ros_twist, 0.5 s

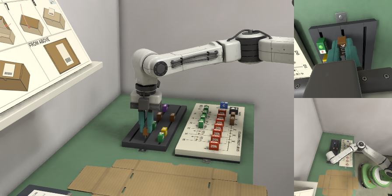R 934 -100 38, 0 0 -100, 100 7 0, 15. Base. Camera 615 1076 530, 25 -92 -30, -97 -26 0

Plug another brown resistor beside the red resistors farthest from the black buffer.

twist: {linear: {x: -0.180, y: -0.036, z: 0.055}, angular: {x: 0.01, y: 0.00, z: -0.05}}
gripper: {position: 0.000}
cmd_vel: {linear: {x: 0.000, y: 0.000}, angular: {z: 0.000}}
